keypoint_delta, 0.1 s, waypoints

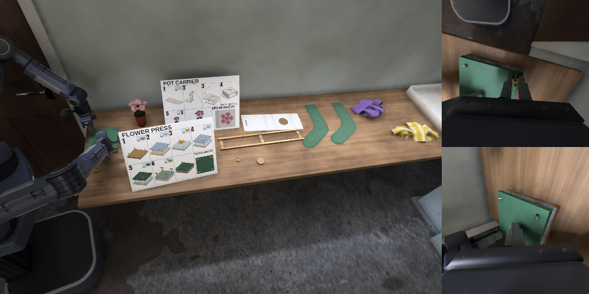R -494 1115 856, -30 66 69, 26 75 -60, 0. L -576 1110 919, 0 100 0, -37 0 93, 13. Base. Camera 1172, 7 79 60, 100 -9 0

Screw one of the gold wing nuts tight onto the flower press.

R500503499499498501498498501 L500500500510500489491500510 B500500500
